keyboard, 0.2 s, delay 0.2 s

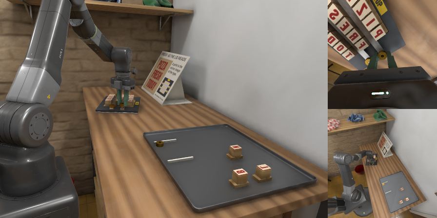R -183 318 1053, 0 100 0, 90 0 -44, 25. Base. Camera 365, 1 31 95, 100 -5 0

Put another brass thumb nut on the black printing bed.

> f1 e24 x25
